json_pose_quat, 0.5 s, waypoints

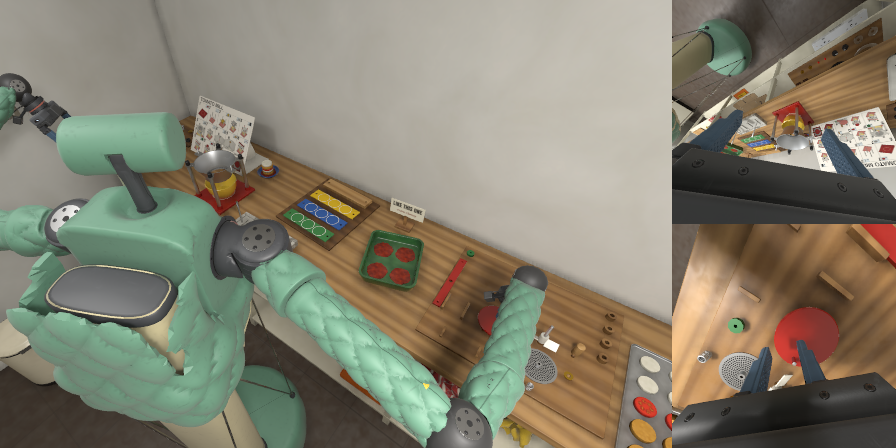R 202 -921 101, 0 1 -100, 94 34 1, 36. L 519 639 424, 12 -41 -90, 96 29 0, 110. Base. Camera -454 -516 1098, 70 13 -70, 17 -99 -1
{"right": {"position": [0.202, -0.921, 0.101], "rotation": [0.001, -0.573, -0.820, -0.004], "gripper": 0.036}, "left": {"position": [0.519, 0.639, 0.424], "rotation": [0.174, 0.583, 0.782, -0.131], "gripper": 0.110}, "base": [0.000, 0.000, 0.000]}

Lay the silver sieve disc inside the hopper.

{"right": {"position": [0.122, -1.038, 0.057], "rotation": [0.000, -0.600, -0.800, -0.002]}, "left": {"position": [0.519, 0.638, 0.424], "rotation": [0.174, 0.583, 0.783, -0.131]}}
